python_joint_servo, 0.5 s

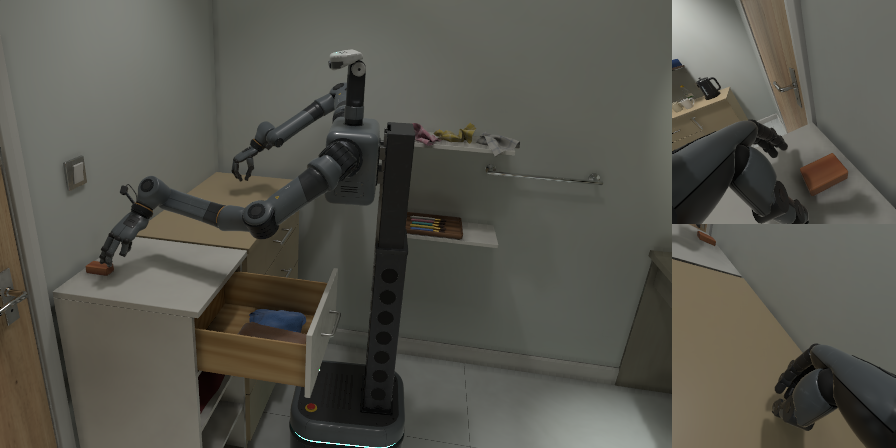R joints 91 105 -116 125 71 -24 29, 523 -350 1037, 0 1 -100, 94 33 1, 8, tips 17 35 123, 25 59 124, 6 59 124, -14 59 120. L joints 42 40 -31 71 13 -87 112, 719 410 1018, 34 -3 -94, -10 -99 0, 77, tips 17 -1 124, 28 -95 125, 6 -95 125, -13 -40 67. Torso joints 748. Base. Camera -31 1776 1735, 6 -92 -38, -99 -9 5
right.servo_j([1.594, 1.841, -2.025, 2.187, 1.244, -0.426, 0.501])
right.gripper.move(0.008)
right.move_thumb(0.017, 0.035, 0.123)
right.move_index(0.025, 0.059, 0.124)
right.move_middle(0.006, 0.059, 0.124)
right.move_ring(-0.014, 0.059, 0.120)
left.servo_j([0.738, 0.703, -0.549, 1.233, 0.225, -1.520, 1.948])
left.gripper.move(0.077)
left.move_thumb(0.017, -0.001, 0.124)
left.move_index(0.028, -0.095, 0.125)
left.move_middle(0.006, -0.095, 0.125)
left.move_ring(-0.013, -0.040, 0.067)
torso.move(0.748)
base.move(0.000, 0.000, 0.000)

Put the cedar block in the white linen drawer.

right.servo_j([1.594, 1.842, -2.025, 2.188, 1.243, -0.426, 0.501])
right.move_index(0.024, 0.059, 0.124)
left.servo_j([0.898, 0.591, -0.623, 0.899, 0.225, -1.368, 1.939])
left.move_thumb(0.017, 0.000, 0.124)
left.move_index(0.028, -0.094, 0.125)
left.move_middle(0.006, -0.094, 0.125)
